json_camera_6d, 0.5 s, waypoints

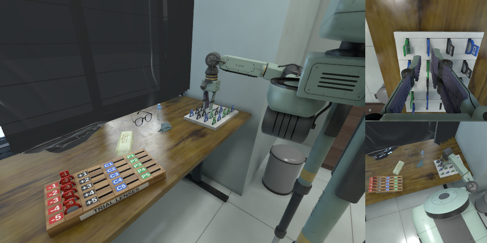R 144 -85 945, -2 90 44, -77 -30 56, 18. Base. Camera 451, 2 -90 -44
{"arm": {"position": [0.144, -0.085, 0.945], "rotation": [-0.634, 0.328, -0.700, -0.773, -0.296, 0.561], "gripper": 0.018}, "base": [0.000, 0.000, 0.000]}

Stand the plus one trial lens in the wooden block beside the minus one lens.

{"arm": {"position": [0.210, -0.110, 1.033], "rotation": [-0.635, 0.334, -0.697, -0.773, -0.300, 0.559], "gripper": 0.018}, "base": [0.000, 0.000, 0.000]}
